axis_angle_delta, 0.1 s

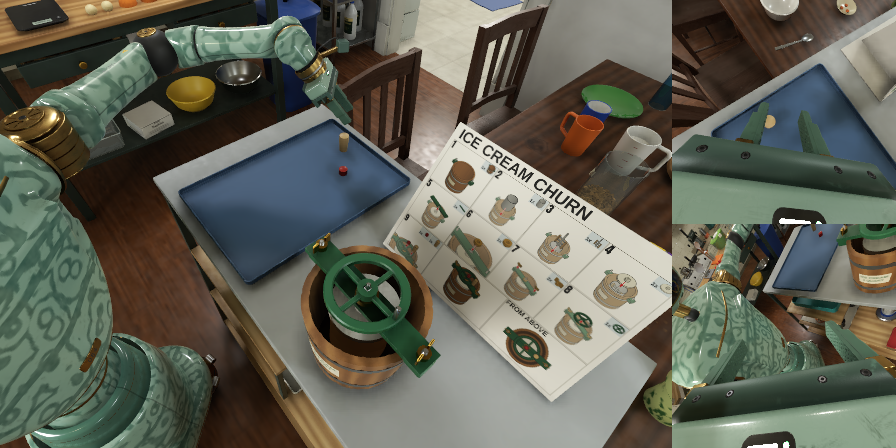R 355 -191 347, -15 82 -55, 93 -7 -37, 110. L 564 591 136, 62 0 -78, 0 -100 0, 42. Base. Camera 607 -191 686, -4 62 -78, 99 11 4

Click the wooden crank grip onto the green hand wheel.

left position: -0.3 1.6 -3.3; rotation: 0.12 -0.99 0.05 0.9
base: 0.0 0.0 0.0
